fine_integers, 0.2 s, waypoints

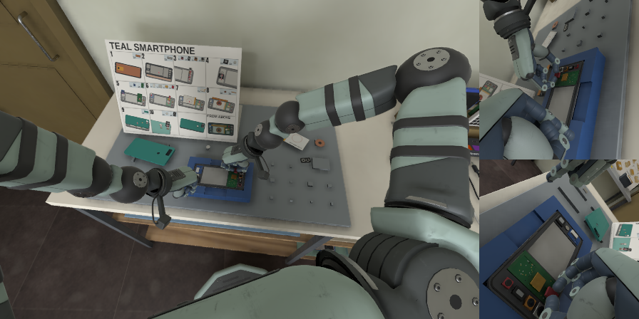R 438 -110 50, -3 -7 -100, 48 87 -7, 2, tips 14 28 91, 16 47 92, 6 38 54, -8 36 48. L 390 31 88, 1 -1 -100, -47 88 -1, 0, tips 18 -37 67, 15 -40 105, 5 -36 62, -8 -33 56. Base. Head -18 57. Camera 121 -22 629, 51 -16 -84, -31 -95 0
43762,-11035,5047,-7853,-30309,1173,184,1433,2811,9059,1569,4730,9219,561,3780,5437,-809,3560,4843,38953,3075,8832,-7562,30427,-156,0,1752,-3720,6729,1468,-4012,10462,494,-3633,6238,-816,-3339,5608,0,0,0,-3103,10007

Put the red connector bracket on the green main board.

43774,-10964,4978,-7926,-30096,1143,7,1519,3300,8851,1644,4250,8975,563,3782,5429,-805,3523,4868,38958,3092,8831,-7562,30427,-153,7,1764,-3727,6762,1465,-3999,10477,491,-3610,6247,-820,-3323,5626,0,-3,0,-3075,10001
